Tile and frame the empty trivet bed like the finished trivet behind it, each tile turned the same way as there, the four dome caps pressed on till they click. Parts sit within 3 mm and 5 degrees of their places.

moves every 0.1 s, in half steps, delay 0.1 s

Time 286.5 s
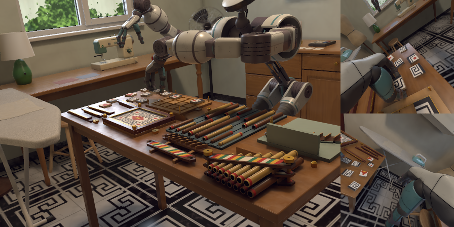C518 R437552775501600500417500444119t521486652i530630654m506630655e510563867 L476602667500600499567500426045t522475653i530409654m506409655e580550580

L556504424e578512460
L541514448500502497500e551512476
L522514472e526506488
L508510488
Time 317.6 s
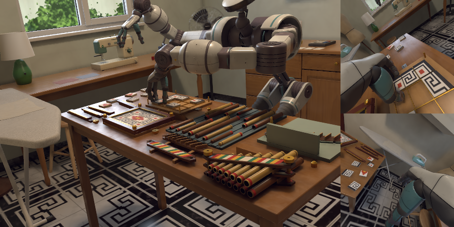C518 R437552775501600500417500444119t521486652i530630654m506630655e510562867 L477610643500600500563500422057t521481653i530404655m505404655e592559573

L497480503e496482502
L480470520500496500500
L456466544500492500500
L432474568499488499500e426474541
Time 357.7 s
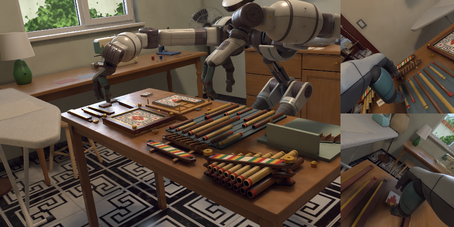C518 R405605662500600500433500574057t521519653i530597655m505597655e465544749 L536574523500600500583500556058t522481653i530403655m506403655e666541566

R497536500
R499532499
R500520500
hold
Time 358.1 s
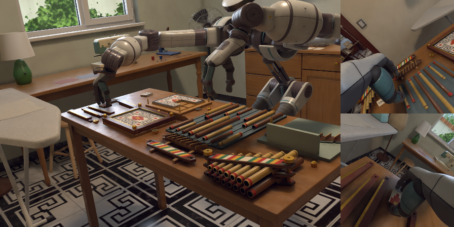C518 R405612662500600500435500576057t521519653i530597655m505597655e465547748 L536574523500600500583500556058t522481653i530403655m506403655e666541566

R500502500
R500502500
hold
Rm501500500
hold
Rt500503500i500496500m500496500
Rt500507500i500493500m500493500
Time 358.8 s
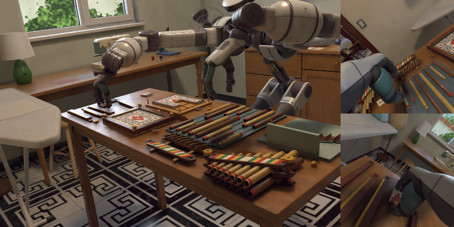C518 R405613662500600500435500576057t521519653i530597655m506597655e465548748 L536574523500600500583500556058t522481653i530403655m506403655e666541566

Rt500510500i500490500m500490500
Rt500510500i500495500m500495500
Rt500501500i500499500m500500499
Rt500504499i500497499m500499499
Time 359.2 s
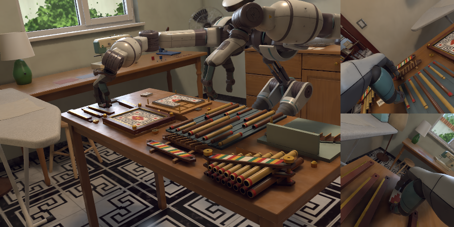C518 R405613662500600500435500576047t521524654i530591655m506591655e465548748 L536574523500600500583500556058t522481653i530403655m506403655e666541566

Rt500508499i500494499m500497499
Rt501510498m500496499
Rt501511498i500492499m500495499
R500494500t501511498
R500482500
R511462496500490500500
R528440490500474500500e499460526
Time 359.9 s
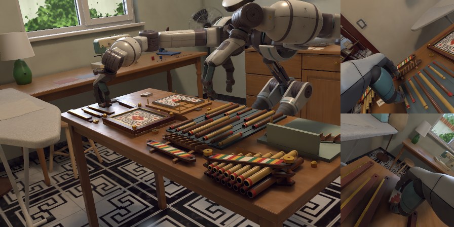C518 R405611662500600500435500576045t522524653i530590655m506590654e465547748 L536574523500600500583500556058t522481653i530403655m506403655e666541566

R550434483500456500500e498454544
R569448476500440500500e498462557
R580472472500430500500e497478564
R583488469500426500500e498484562
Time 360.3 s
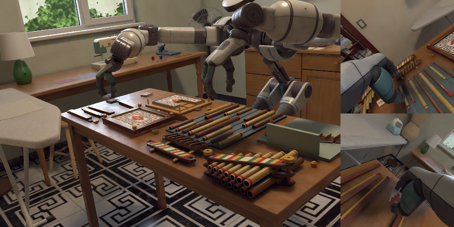C518 R417599658499600500412499547045t522524653i530590655m506590654e464538760 L536573523500600500583500556058t522481653i530403655m506403655e666541566

R583496469499426499500e499490558
R583498469500426497500
R583498469500426497500
R583502469499426499500e500506545
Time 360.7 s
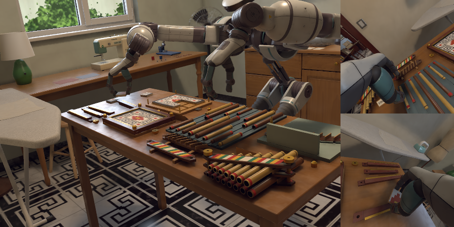C518 R432598653499600501400499501045t522524653i530590655m506590654e464537768 L536573523500600500583500556058t522481653i530403655m506403655e666540566

R580500470499426499500e501504541
R583500469500426497500e501508535
R583498469498426496500e500510530
R583502469498426496500e500512521
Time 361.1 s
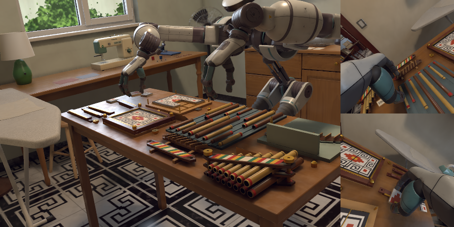C518 R450598647499600501414500449045t522524653i530590655m506590654e464538776 L536573523500600500583500556058t522481653i530403655m506403655e666541566

R582502468499426499500
R583498467499426499500
R583502469500426497500
R583502469500426497500e496516486
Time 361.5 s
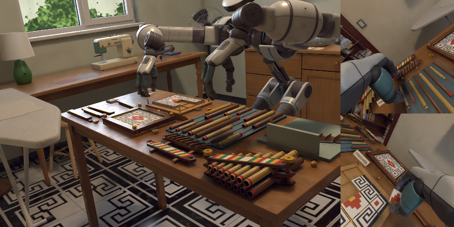C518 R468598641499600501453500412045t522524653i530590655m506590654e464540778 L536574523500600500583500556058t522481653i530403655m506403655e666541566

R582502468500426497500e497514470
R583502467500426497500e496520459
R583500467500424497500e496528451
R584504468500424497500e496536438
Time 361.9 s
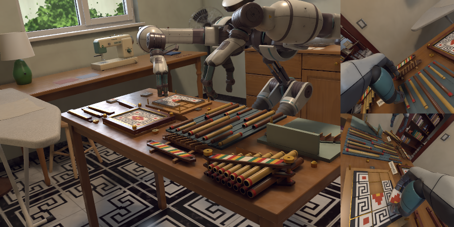C518 R486598635499600500506501400045t522524653i530590655m506590654e463543773 L536573523500600500583500556058t522481653i530403655m506403655e666541566

R579510468501430496500e499538429
R571516472501438496500e501538429
R554518478500452497500e502534446
R533520487500468497500
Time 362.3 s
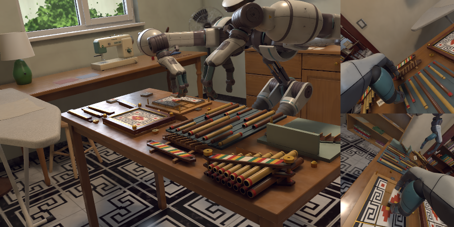C518 R503600629499600500554500416045t522524653i530590655m506590654e463550759 L536574523500600500583500556058t522481653i530403655m506403655e666541566

R517518493501484499500
hold
hold
hold
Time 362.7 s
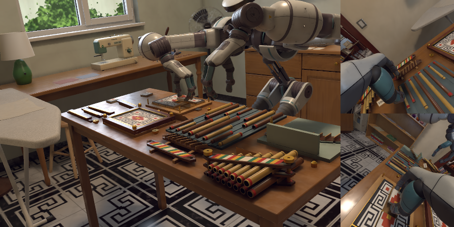C518 R508603627500600500566500425045t522524653i530590655m506590654e464555754 L536574523500600500583500556058t522481653i530403655m506403655e666541566

R500504500500502500500
R499508499500504500500
R499514499
R500518500500502500500
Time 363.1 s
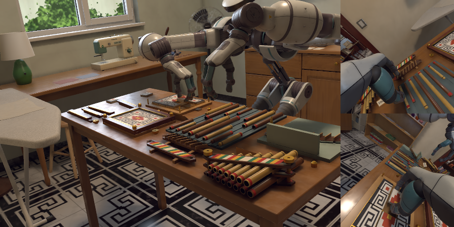C518 R508604627500600500565500424045t522524653i530590655m506590654e464555754 L536574523500600500583500556058t522481653i530403655m506403655e666541566

R500520500
R500516500
R500512500
hold
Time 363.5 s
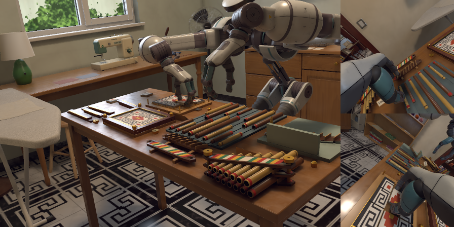C518 R508608627500600500564500424045t522524653i530590655m506590654e463557754 L536574523500600500583500556058t522481653i530403655m506403655e666541566

R500502500
hold
hold
Rt500506499i500496499m500498499
Rt501500500i500499500m500499500
